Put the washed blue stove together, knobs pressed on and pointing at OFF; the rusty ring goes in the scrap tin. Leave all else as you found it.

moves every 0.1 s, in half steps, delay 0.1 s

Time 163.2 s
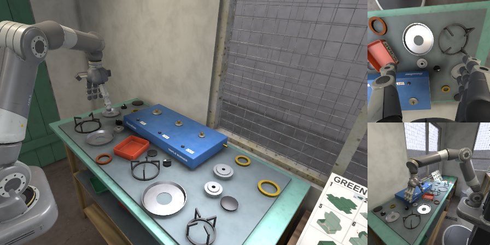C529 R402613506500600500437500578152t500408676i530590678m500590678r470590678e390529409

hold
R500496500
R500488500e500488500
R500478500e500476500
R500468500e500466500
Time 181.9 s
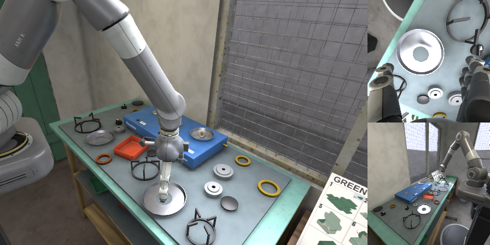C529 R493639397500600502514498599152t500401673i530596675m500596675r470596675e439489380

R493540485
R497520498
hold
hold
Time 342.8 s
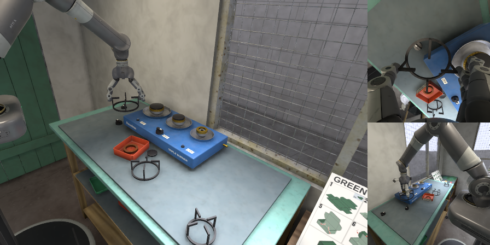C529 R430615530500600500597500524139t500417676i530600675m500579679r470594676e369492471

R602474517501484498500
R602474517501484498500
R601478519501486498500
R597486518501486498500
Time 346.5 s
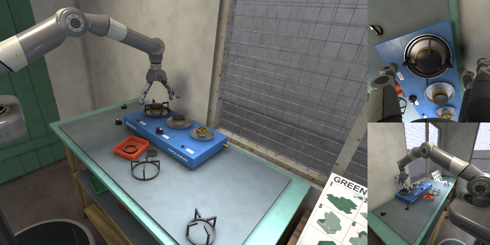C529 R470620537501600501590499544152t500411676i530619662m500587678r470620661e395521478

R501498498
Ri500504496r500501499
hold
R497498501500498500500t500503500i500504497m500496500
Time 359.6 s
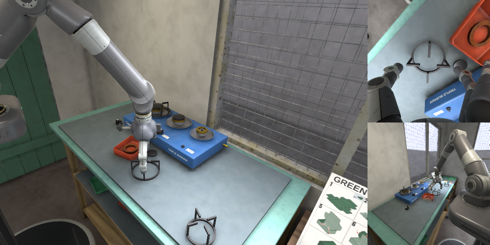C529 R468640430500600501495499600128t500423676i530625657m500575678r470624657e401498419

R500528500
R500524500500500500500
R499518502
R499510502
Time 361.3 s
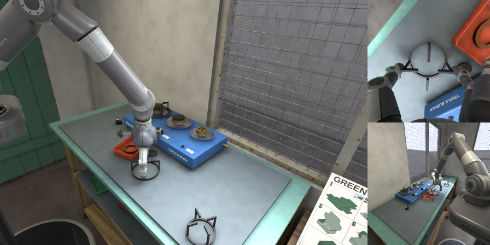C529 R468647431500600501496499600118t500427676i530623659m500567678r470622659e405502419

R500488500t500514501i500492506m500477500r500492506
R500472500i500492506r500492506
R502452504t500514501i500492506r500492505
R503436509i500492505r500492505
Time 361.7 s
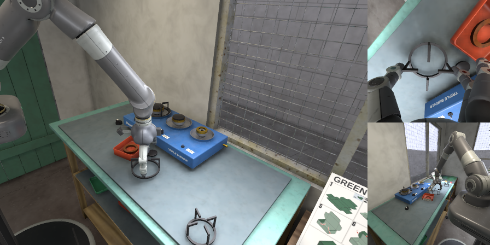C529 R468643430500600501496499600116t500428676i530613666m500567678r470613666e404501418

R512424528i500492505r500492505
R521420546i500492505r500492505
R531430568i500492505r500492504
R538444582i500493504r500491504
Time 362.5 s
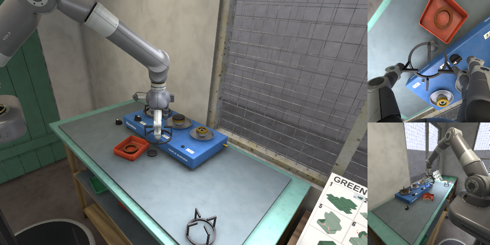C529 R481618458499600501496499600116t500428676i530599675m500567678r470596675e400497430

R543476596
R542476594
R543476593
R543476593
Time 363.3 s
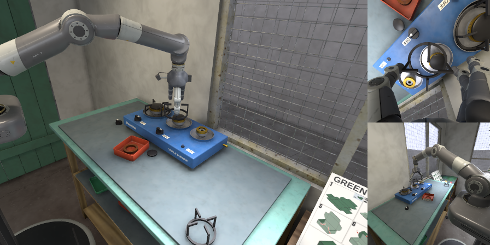C529 R499609498499600501496499600116t500427676i530598675m500566678r470596675e412522452

R518520537
R509518516
R502510504
hold
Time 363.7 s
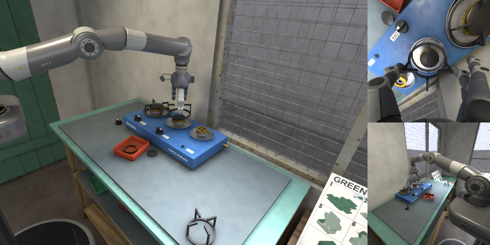C529 R502614504499600501496499600116t500427676i530598675m500566678r470596675e415536459

R502498501
hold
hold
R499514502
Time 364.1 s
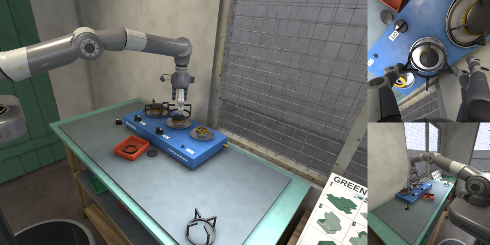C529 R503614505500600501496499600116t500427676i530598675m500566678r470596675e415536459

R499532504
R501544503
R500546500
R500538500
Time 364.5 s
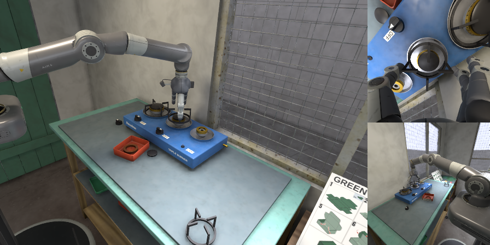C529 R503622505500600501496499600116t500427676i530598675m500566678r470596675e416539459

R500528500
R500520500
R500514500
hold
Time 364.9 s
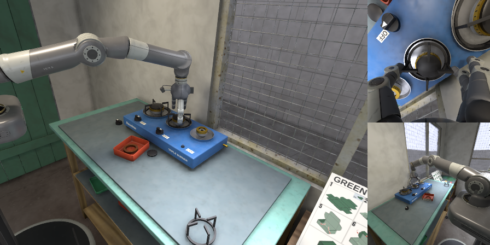C529 R503628505500600501496499600116t500427676i530598675m500566678r470596675e417541459

hold
R500502500t500511502i500499500m500484501r500499501
Rt500504501m500495501
Rt500499500i500501500m500501500r500500499
Rt500498500i500501500m500502500r500500499
Rt500497500m500503500
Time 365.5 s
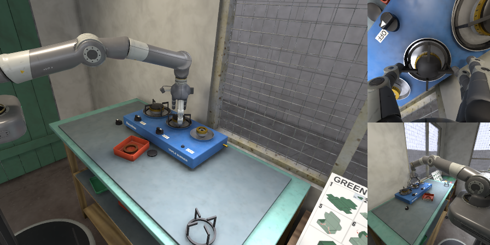C529 R503629505500600502496498600119t500426676i530599675m500568678r470595676e417542459

Rt500496500m500504500r500501500
R498492499t500494500i500512492m500509500r500511495
R498480499i500519488r500520490
R500462500t500498500i500520487r500523486
R500452500t500501500i500514489r500517488
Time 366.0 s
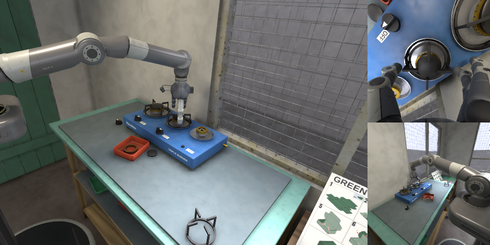C529 R503627505500600502496498600133t500420676i530608669m500576678r470605671e416540459

R500458500i500507494r500511492
R500470500t500501500i500505496r500506495
R500486500
Ri500505496
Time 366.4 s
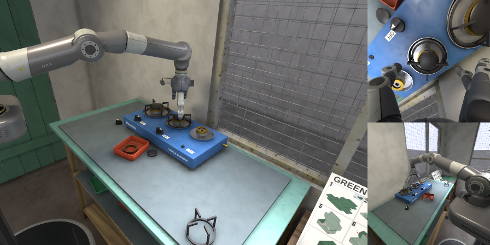C529 R503618505500600502496498600134t500420676i530620662m500577678r470623658e415538459

Rr500501499
hold
R497498501t500504500i500501499m500496500
R485488504500502500500t500512500m500488500
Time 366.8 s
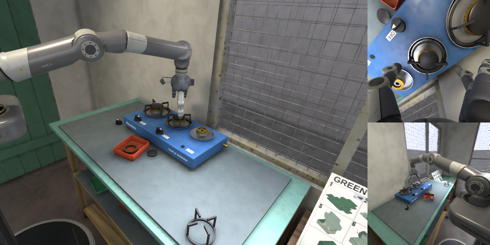C529 R503618505500600501496499600134t500420676i530623659m500577678r470624657e415538459

R466478511m500488500
R441478518500504500500t500509500m500488500
R422486521500508500500t500505500m500488500e461410485
R410496525500508500500t500505500m500488500
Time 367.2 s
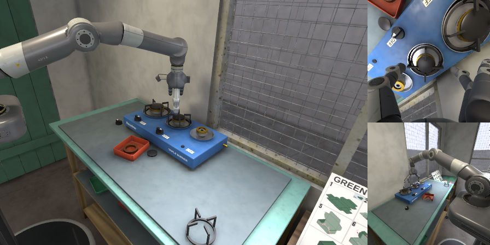C529 R495614508500600502498498600111t500431676i530623659m500565678r470624657e411526459

R402500529500508500500t500506500m500488500
R398504532500508500500t500508500m500488500
R398506532499508502500t500509500m500488500
R399506527499510502500t500510500m500488500
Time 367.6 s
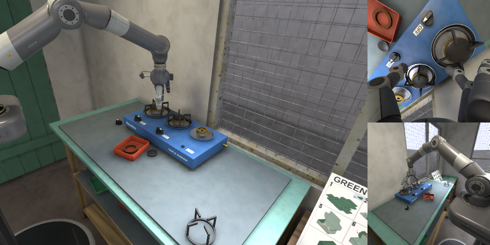C529 R474614514501600502504498600091t500437676i530623659m500551678r470624657e400509457

R400506528500508500500t500509500m500488500
R399506530500508500500t500509500m500488500
R399506530499508502500t500510500m500488500
R399506530501508503500t500511500m500488500
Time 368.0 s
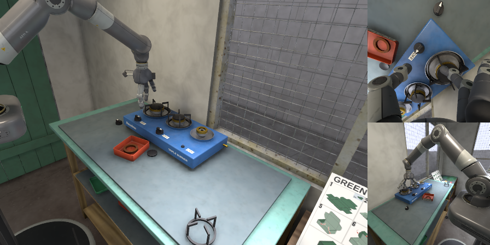C529 R452616521501600501511498599067t500447676i530623659m500537678r470624657e389498459

R399506530501508503500t500512500m500495500
R402516529499508502500t500512500m500495500
R405530529500508500500t500512500m500497500
R419552526500508500500t500513500
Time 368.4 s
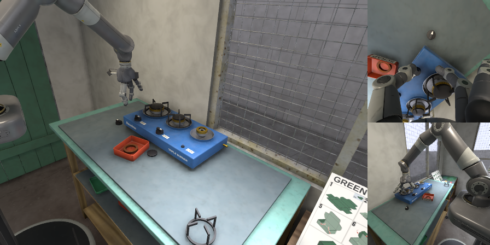C529 R429618527501600501518499598045t500459676i530623659m500527678r470624657e380493462

R436572519499506502500t500502499m500497499
R458588512t500504499i500500499m500492498r500498502
R478594507502502501500t500506500i500502498m500499500r500501500
R492578502t500505499i500502498m500496499r500499501
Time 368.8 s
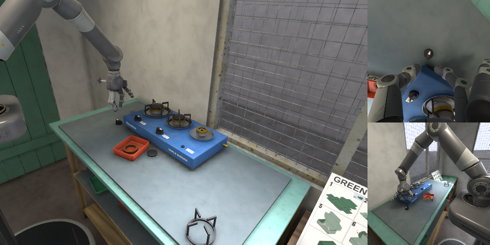C529 R415633532500600500522500598032t500467676i530622659m500522677r470624657e378496470

R497552501t500501500i500504496m500504501r500500499
R500526500t500502500i500505496
R500508500r500504496
Rr500503497
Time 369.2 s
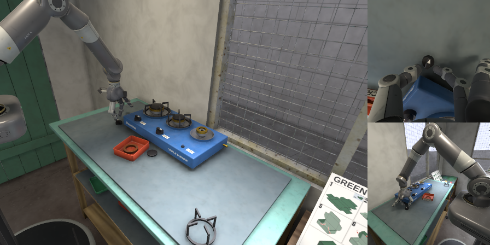C529 R413646533500600501523499597028t500471675i530621660m500522678r470620661e381503475

Ri500501499r500503497
Rr500503497
Rr500503497
Rr500503497
hold
Rr500503497
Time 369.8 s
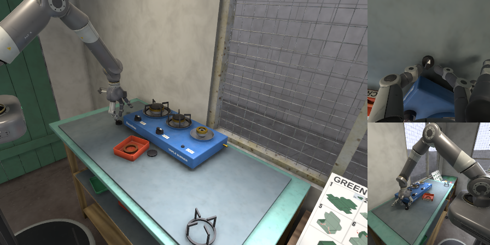C529 R413646532500600501523499597027t500473676i530625657m500524678r470617663e381502475

R500510500
R500522500
R500526500
R501524498r500506495
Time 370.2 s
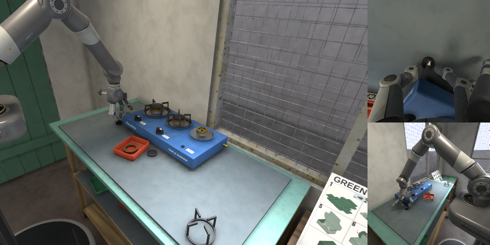C529 R413649532500600501523499597027t500473676i530625657m500524678r470615665e382504476

R501520498
R500514500
R500506500r500505496
R500502500r500505496
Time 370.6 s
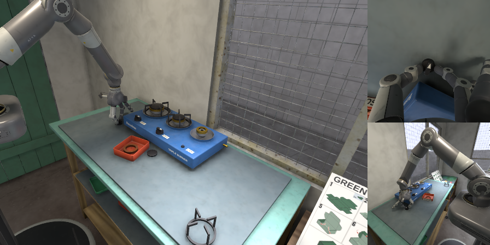C529 R413653532500600501523499597027t500473676i530625657m500524678r470618663e383507477

Rr500505496
Rr500504496
Rt500501500m500499500r500503497
Rt500504500m500495500
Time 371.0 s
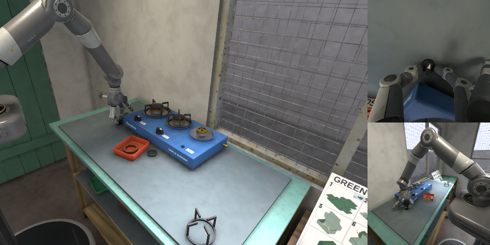C529 R414653532500600501523499597027t500473676i530625657m500524678r470623659e383507478

hold
Rt500504500m500495500
Rt500505500m500495500
Rm500494500
Rt500505500m500494500
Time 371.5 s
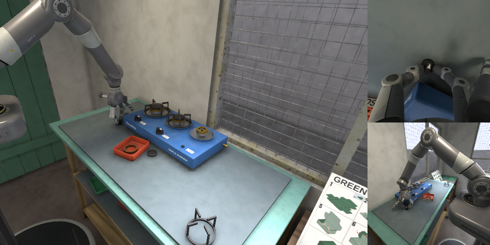C529 R414653532500600501523499597020t500477676i530625657m500520679r470625657e383507477

Rt500506500m500493499
Rt500506500m500492499
Rt500501499m500491498
Rt500503499m500494498
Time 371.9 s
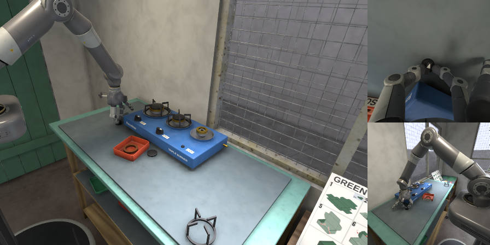C529 R414652533500600502523498597015t500479677i530625657m500517680r470625657e383507477

Rt500512495i500497503m500481492r500496504
Rt500522491i500493506m500469485r500493506
Rt500526488i500493506m500462479r500493506
Ri500492506r500492506
R499494497i500492506r500492506
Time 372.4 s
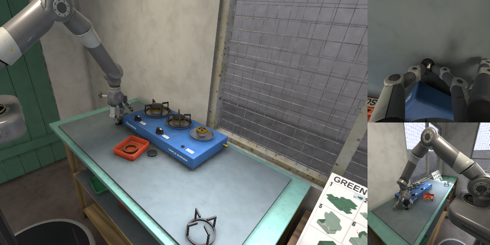C529 R414653533500600502523498597013t500481676i530618662m500517679r470618662e383506477

R499478497i500492506r500492506
R501446498498502499500i500492505r500492505
R502418497498504499500i500492505r500492505
R510406492500512500500i500493504r500493505
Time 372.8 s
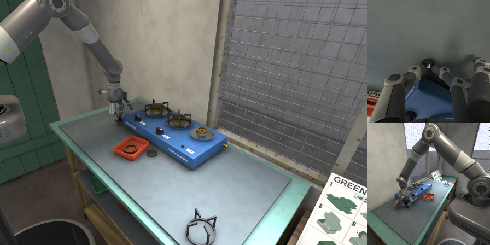C529 R414644532501600501524499597013t500481676i530608670m500517680r470608670e381503475

R521410483500524500500i500493504r500492504
R530430474499532502500i500494503r500496502
R532452471499536502500i500495503r500500499
R534470472499538502500i500496502r500498501
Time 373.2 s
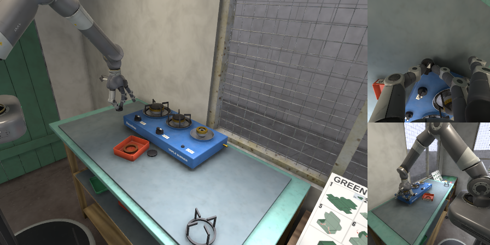C529 R419627528501600501542499591013t500481676i530601674m500517680r470601674e376493467

R534480472500536500500
R534486472500536500500r500495502
R535490471500538500500i500498501
R535496471500536500500
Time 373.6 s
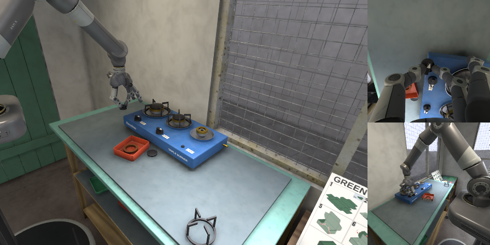C529 R426622521501600501566499575013t500481676i530597675m500517680r470598675e375490464

R535500471500536500500r500498501
R532500471500536500500
R532500471500536500500
R532500471500538500500
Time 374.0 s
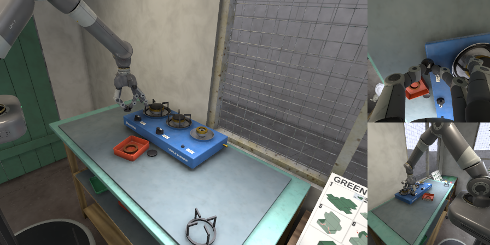C529 R433622515501600501585499553013t500481676i530596676m500517680r470595676e376490463

R534500472500538500500
R534500472498536499500
R534500472498536499500
R533500469500536500500
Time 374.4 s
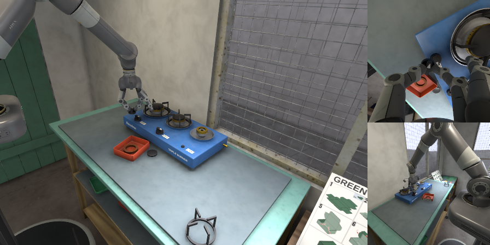C529 R441622509501600500596499527013t500481676i530596676m500517680r470595676e378491463

R533502469500536500500
R535502471501536498500
R534500472501538498500
R532498471500538500500
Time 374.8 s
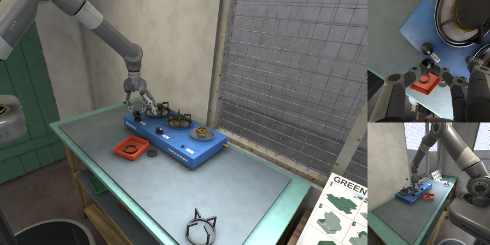C529 R449622502502600500600498498013t500481676i530596676m500517680r470595676e380493462

R532500471500536500500
R534502472500536500500
R534500472500536500500
R532500471500536500500
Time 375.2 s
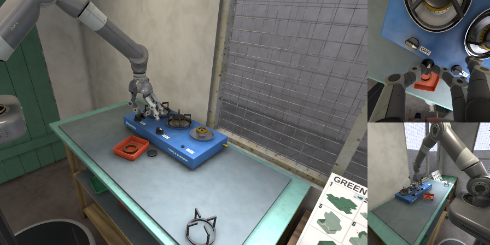C529 R456623496501600500595499470013t500481676i530596676m500517680r470595676e382495463

R533500469501536498500
R535500471501538498500
R534500472500536500500
R534500472500536500500
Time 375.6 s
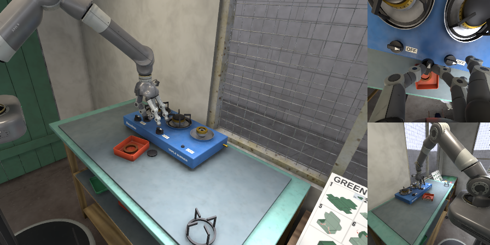C529 R463623489501600500583499444013t500481676i530596676m500517680r470595676e385497463

R532500471500536500500
R533500469500536500500
R534500472500538500500
R534502472498538499500
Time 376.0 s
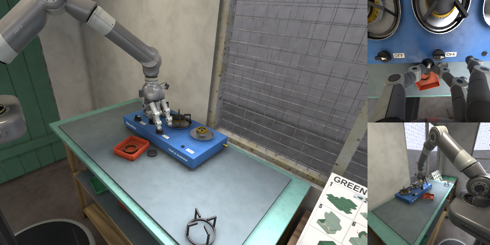C529 R471623483501600499563499423013t500481676i530596676m500517680r470595676e389500463

R532500471498536499500
R533500469501536498500
R533500469501536498500
R534500472500536500500
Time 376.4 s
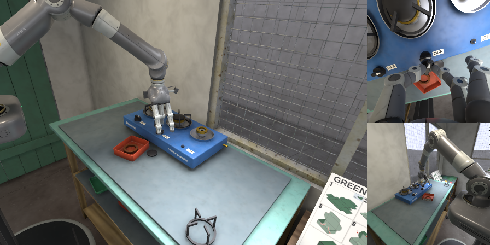C529 R478623476501600499538499408013t500481676i530596676m500517680r470595676e392504464

R534500472500536500500
R534500472500536500500
R533500469500536500500
R535500471501536498500
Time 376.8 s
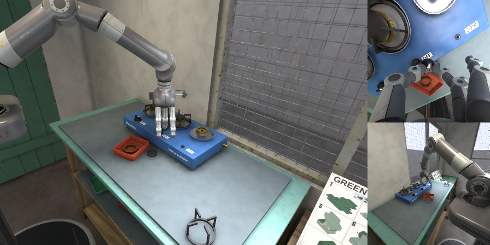C529 R486623470500600499511499401013t500481676i530596676m500517680r470595676e397509463

R534502472501538498500
R532502471500538500500
R532502471500536500500
R534502472500536500500
